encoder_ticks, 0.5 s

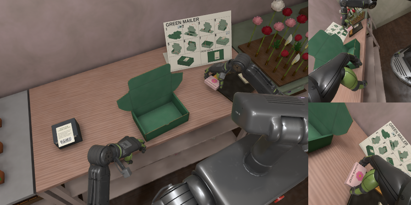R joints 33 44 -14 110 47 -89 13, 507 -294 943, 0 -1 -100, 97 22 -1, 76, tips 15 -1 125, 24 90 126, 6 89 125, -10 42 56, -22 42 51. L joints 6 56 9 129 95 -89 -30, 325 249 959, 1 -7 -100, -34 94 -7, 50, tips 15 -14 124, 24 -79 125, 7 -79 125, -10 -41 66, -21 -39 59. Torso joints 407. Base. Camera -51 309 1806, 55 -24 -80, -47 -88 -6
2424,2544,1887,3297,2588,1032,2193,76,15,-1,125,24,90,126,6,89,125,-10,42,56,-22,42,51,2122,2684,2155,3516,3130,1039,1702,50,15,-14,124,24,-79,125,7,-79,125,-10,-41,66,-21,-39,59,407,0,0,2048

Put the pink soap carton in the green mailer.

2516,2361,1705,3369,2357,869,2461,61,15,8,126,24,88,126,6,82,125,-10,42,56,-22,42,51,2120,2684,2157,3517,3130,1039,1702,50,15,-14,124,23,-79,125,7,-79,125,-10,-41,66,-22,-39,59,407,0,0,2048
